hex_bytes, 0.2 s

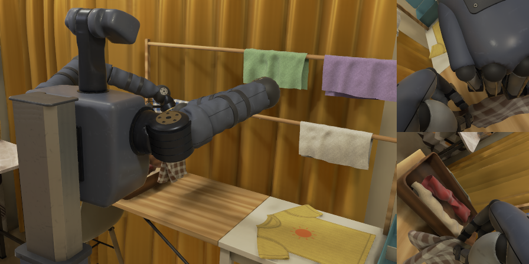R -102 489 1390, 17 93 34, -83 -5 55, 0, tips 15 40 122, 16 56 124, 7 45 63, -10 43 56, -22 41 51. L -59 488 1457, -1 100 7, -83 -5 55, 0, tips 15 -40 123, 17 -56 124, 7 -45 63, -10 -43 56, -22 -42 51. Base. Camera 680, 1 28 96, 100 -4 0

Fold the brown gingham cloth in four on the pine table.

82C91E7C37DC815814FFF8008008008008008008008008008008008008008008008379117E07DE8037FEFFF800800800800800800800800800800800800800800800800800800
